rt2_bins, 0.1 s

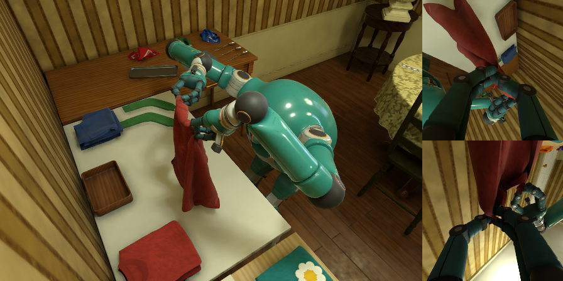R 489 1 453, 71 71 2, -70 70 -11, 0, tips 0 -8 146, 12 5 147, -12 5 148. L 499 123 417, 21 -65 -73, 73 -39 56, 0, tips 0 6 145, 12 -1 146, -12 -5 147. Base. Camera 764 635 958, -36 -61 -71, -86 51 -1

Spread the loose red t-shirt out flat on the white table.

0 128 128 131 132 134 125 255 128 128 128 128 128 128 128 128 128 128 129 127 128 128 130 255 128 128 128 128 128 128 128 128 128 128 128 128
